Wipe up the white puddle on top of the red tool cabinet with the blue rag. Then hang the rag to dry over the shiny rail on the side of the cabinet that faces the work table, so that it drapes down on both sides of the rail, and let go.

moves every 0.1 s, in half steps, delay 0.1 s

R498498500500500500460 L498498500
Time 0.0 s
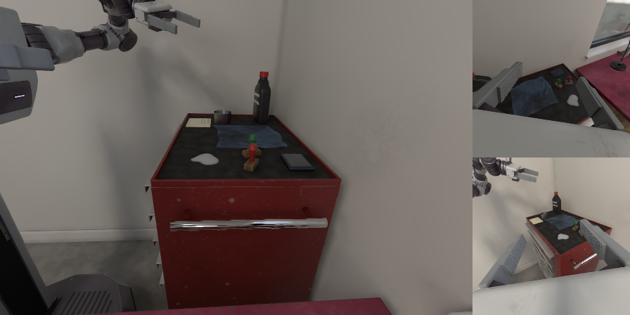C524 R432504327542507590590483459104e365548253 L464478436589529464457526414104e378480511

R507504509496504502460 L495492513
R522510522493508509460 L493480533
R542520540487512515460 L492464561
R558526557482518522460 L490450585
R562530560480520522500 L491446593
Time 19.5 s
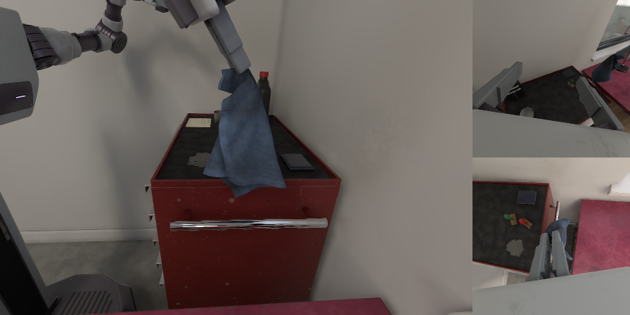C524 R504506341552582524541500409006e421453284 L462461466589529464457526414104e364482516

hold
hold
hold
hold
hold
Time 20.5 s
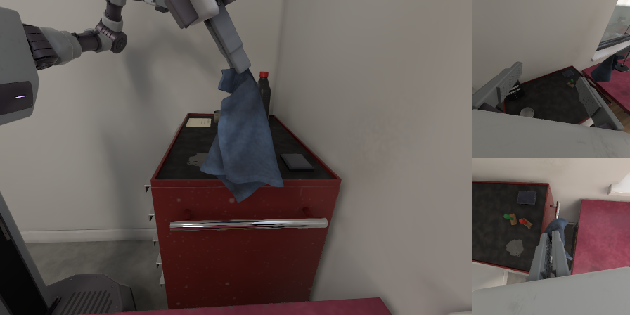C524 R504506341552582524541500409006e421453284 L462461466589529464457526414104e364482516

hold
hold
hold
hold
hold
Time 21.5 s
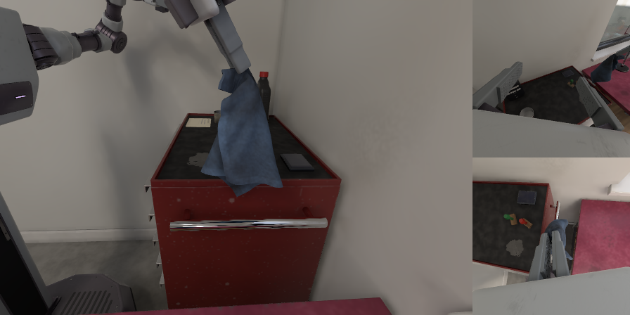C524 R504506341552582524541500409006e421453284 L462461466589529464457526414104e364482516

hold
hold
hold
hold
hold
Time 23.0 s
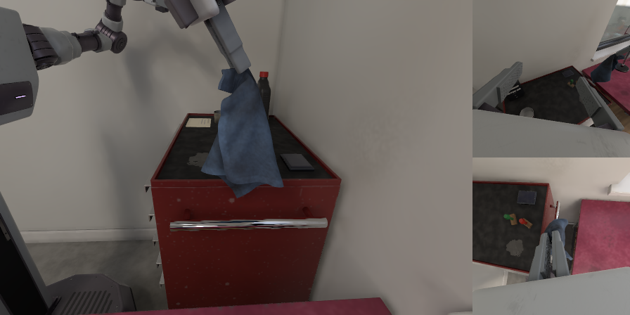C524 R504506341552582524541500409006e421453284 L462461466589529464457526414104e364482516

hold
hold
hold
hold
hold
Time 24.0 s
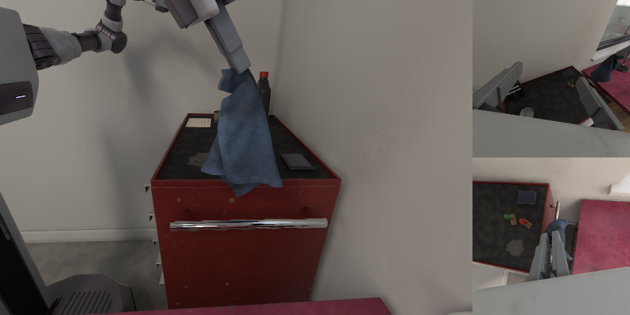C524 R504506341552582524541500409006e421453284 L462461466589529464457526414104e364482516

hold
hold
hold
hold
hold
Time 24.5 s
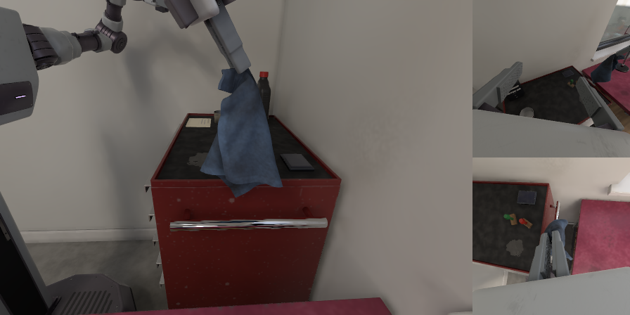C524 R504506341552582524541500409006e421453284 L462461466589529464457526414104e364482516

hold
hold
hold
hold
R502518504
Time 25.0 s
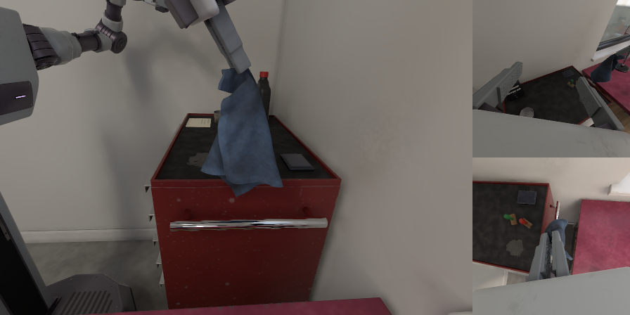C524 R504506341552582524541500409006e421453284 L462461466589529464457526414104e364482516

R507540511500502500500
R513562525
R514568539500502502500
R506552558
R497530575
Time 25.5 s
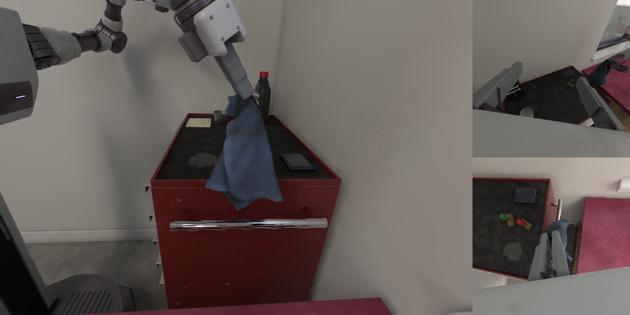C524 R507518347551583523541500409006e426457287 L462461466589529464457526414104e364482516

R492518581
R489528573498500500500e526504560
R492552545498500502500e524516542
R496574517498500504500
R499588494
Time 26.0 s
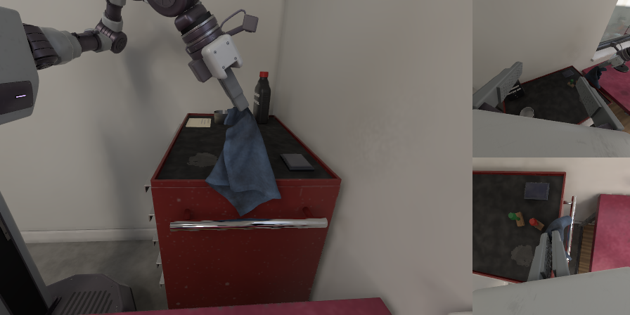C524 R506525362551583522541499409006e432459299 L461461466589529464457526414104e364482516

R499590488498500504500
R498588484498500504500
R496586482498500504500
R498586478499500506500
R497586474497500506500
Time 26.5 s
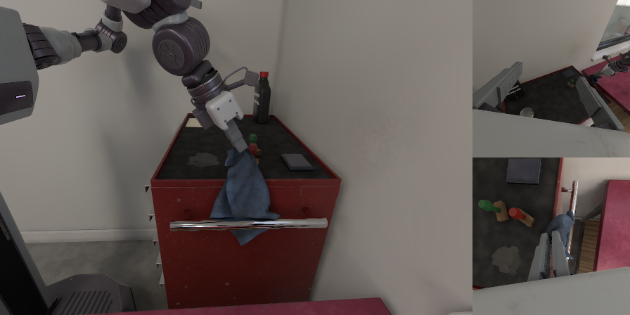C524 R506548360547586521541500409006e436471298 L462461466589529464457526414104e364482516

R499586472497500506500
R499584472497502506500
R499574474
R498558480498500504500e507528505
R497532488e505516506
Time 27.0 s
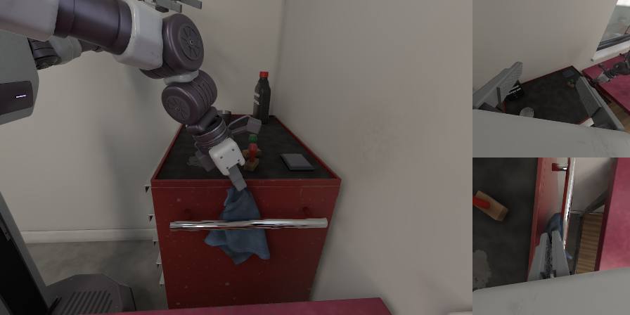C524 R507568354543589519540500409006e439482297 L462461466589529464457526414104e364482516

R497510494
hold
hold
hold
hold
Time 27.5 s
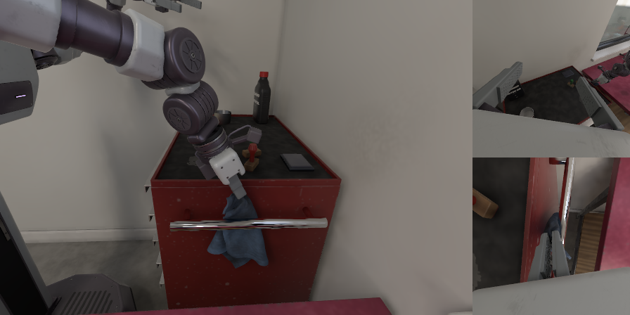C524 R507571353542589518541500409006e439484297 L462461466589529464457526414104e364482516

hold
hold
hold
hold
hold
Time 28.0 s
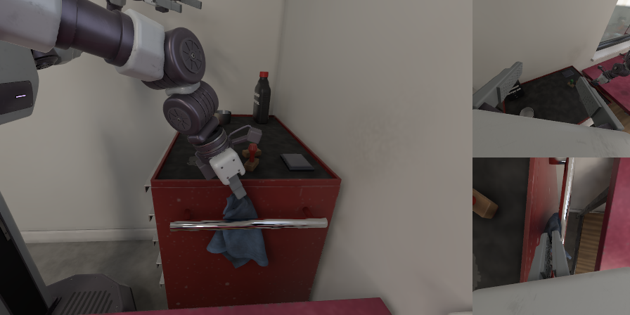C524 R507571353541589518541500409006e439484297 L462461466589529464457526414104e364482516

R500498498
hold
hold
hold
hold
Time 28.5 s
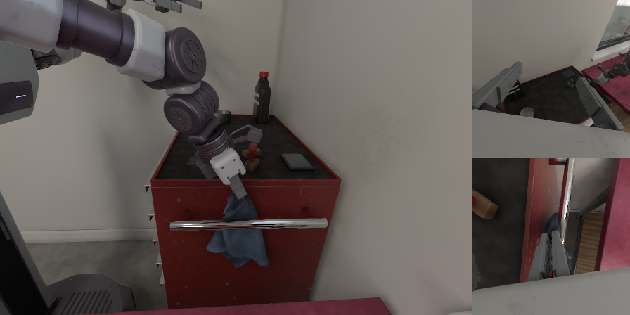C524 R507571353541589518541500409006e439484297 L462461466589529464457526414104e364482516

hold
hold
hold
hold
hold
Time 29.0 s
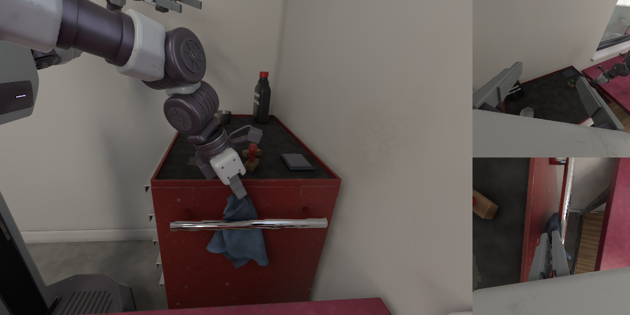C524 R507571353541589518541500409006e439484297 L462461466589529464457526414104e364482516

hold
hold
R498498482506510503500
R498500464511522509500
R499502450515530513500
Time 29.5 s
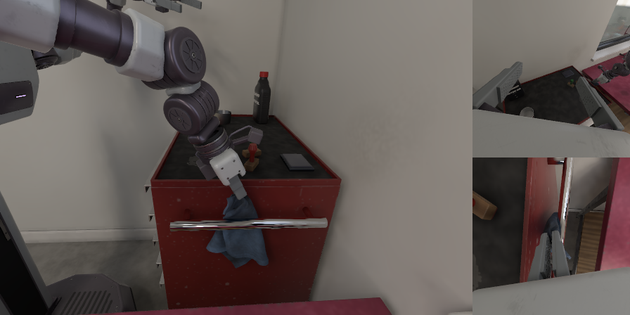C524 R507571352541589519538502407006e439484296 L462461466589529464457526414104e364482516

R499504446517532512500
R501508448519532512500
R501512450519532512500
R501522450519524510500
R501532450519516508500
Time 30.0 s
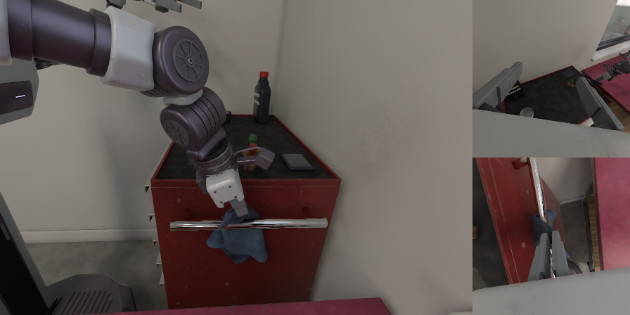C524 R507573340537590522512519403006e436488288 L462461466589529464457526414104e364482516

R501546450520506504500
R502558456520502502500
R500568464518500500500
R500568478516500500500
R497570492516500500500
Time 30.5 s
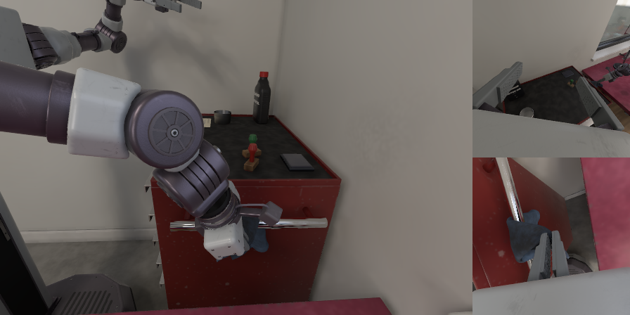C524 R508586330535587534507534406006e432498279 L462461465589529464457526414104e364482516

R496568500514500501500
R497562510510500501500
R498554518508500499500
R497548526506500499490
R495542531
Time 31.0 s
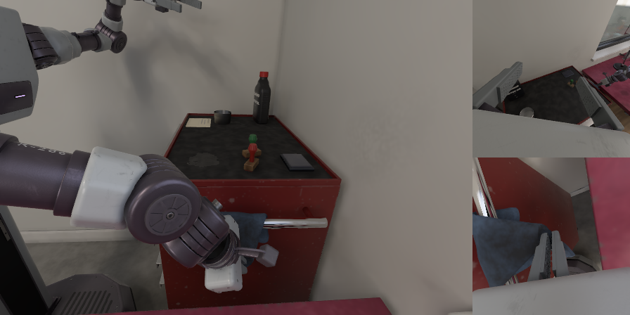C524 R508602332534584542507543410006e431510280 L462461466589529464457526414104e364482516

R495536531
R495534529502500500500
R496520519
hold
R498498500
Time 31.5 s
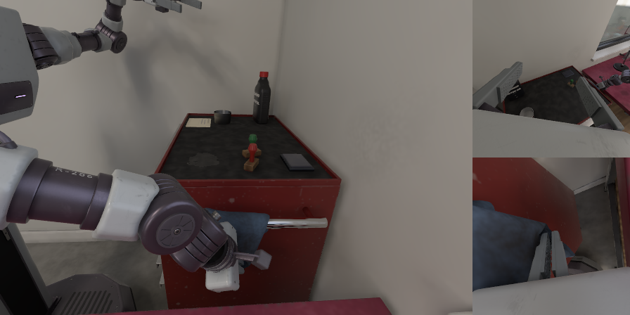C524 R507609338534583543507544410005e433517285 L462461466589529464457526414104e364482516

hold
hold
hold
hold
hold
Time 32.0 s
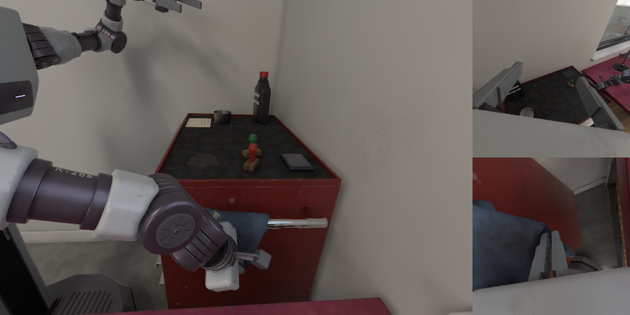C524 R507609338534583543507544410005e433517285 L462461466589529464457526414104e364482516

hold
R498498498500502500531
hold
hold
hold
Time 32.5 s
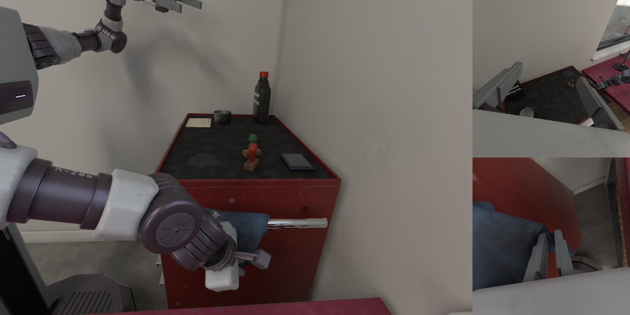C524 R507609338535583543506544410017e433517285 L462461466589529464457526414104e364482516

hold
hold
hold
hold
hold
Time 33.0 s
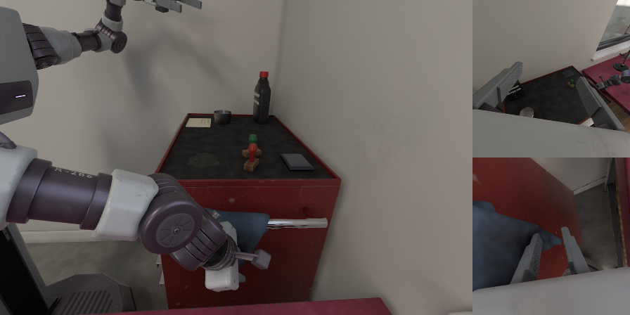C524 R507609338535583543506544410036e433517285 L462461466589529464457526414104e364482516

hold
R495494494
R490480485e499482488
R483462476
R479448468
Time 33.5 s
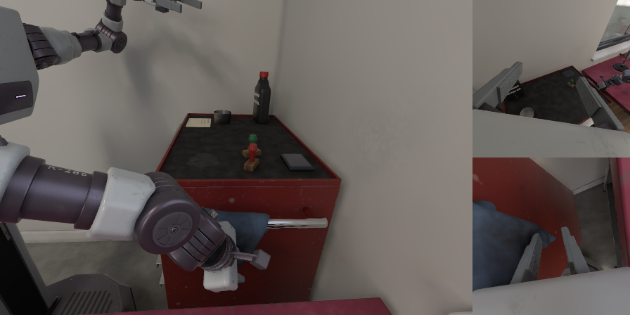C524 R507607337535583543506544410036e432516283 L462461466589529464457526414104e364482516

R474442464500498500500
R475438466496496498500
R473432469487494495500
R469426471477490490500
R467420473471488489500
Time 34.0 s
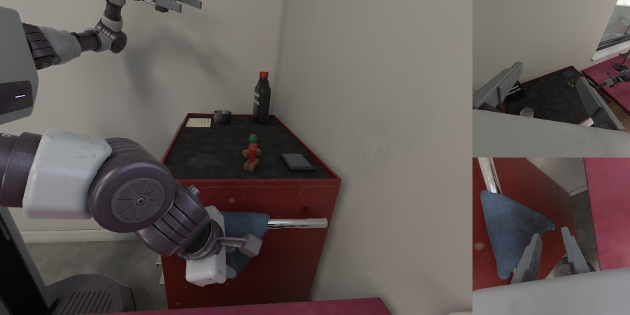C524 R501593329536585539509539408036e427506273 L462461465589529464457526414104e364482516

R465416475469486487500
R468414477469486487500
R468414477467486487500e489432493
R470418479469488487500e492436499
R472432481473490489500e492444501
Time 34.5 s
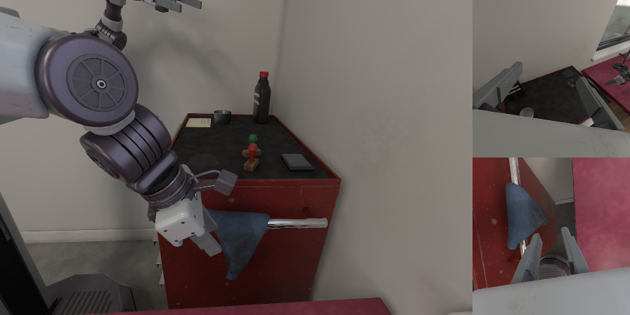C524 R493573324542588521523512403036e423490267 L462461465589529464457526414104e364482516

R481450486481492492500
R489474493490496497500
hold
R498500498
hold
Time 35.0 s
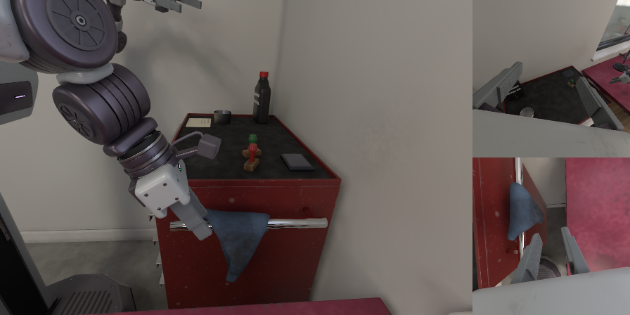C524 R490565322545588513527500404036e422482267 L462461466589529464457526414104e364482516

hold
hold
hold
hold
hold
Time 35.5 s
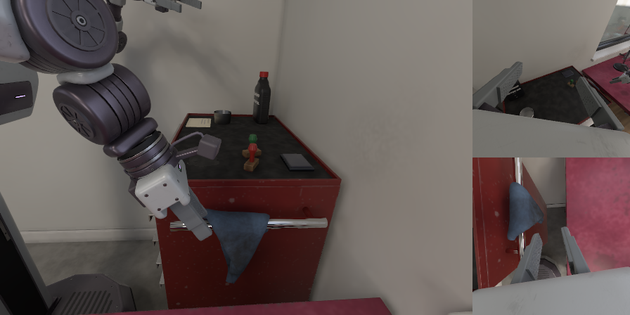C524 R490565322545588513527500404036e422482267 L462461466589529464457526414104e364482516

hold
hold
hold
hold
hold
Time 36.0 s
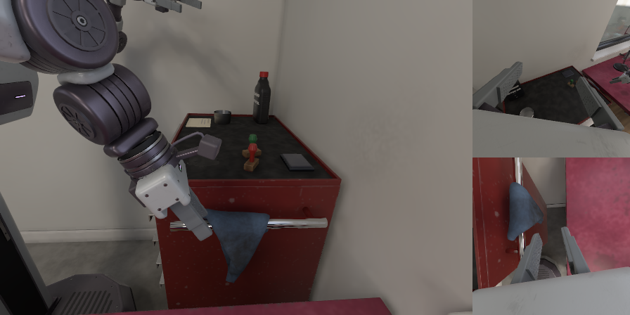C524 R490565322545588513527500404036e422482267 L462461466589529464457526414104e364482516

hold
hold
hold
hold
hold
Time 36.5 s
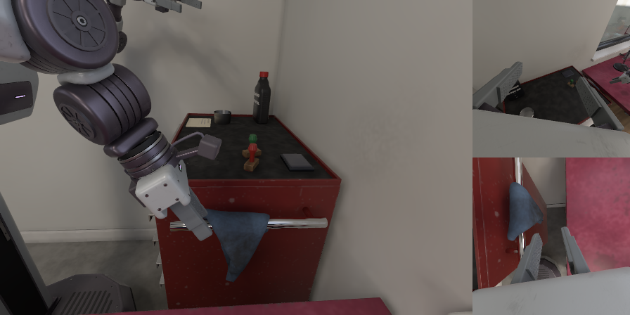C524 R490565322545588513527500404036e422482267 L462461466589529464457526414104e364482516

hold
hold
hold
hold
hold
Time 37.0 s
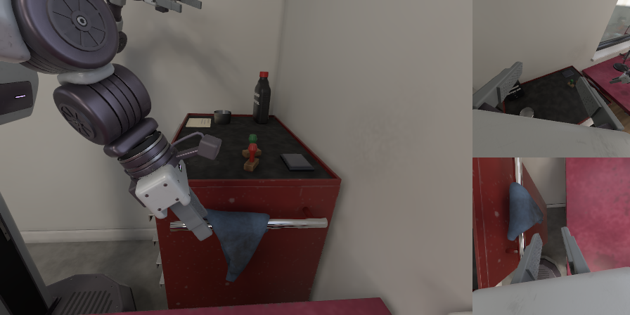C524 R490565322545588513527500404036e422482267 L462461466589529464457526414104e364482516

hold
hold
hold
hold
hold
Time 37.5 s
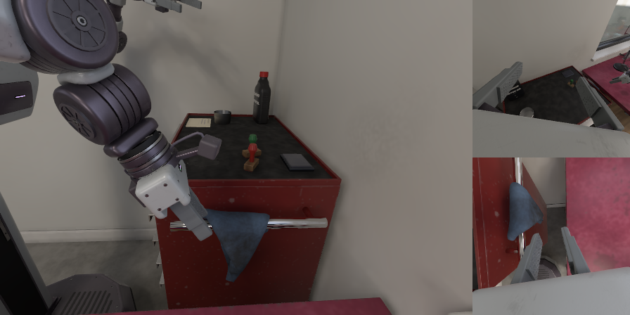C524 R490565322545588513527500404036e422482267 L462461466589529464457526414104e364482516

done
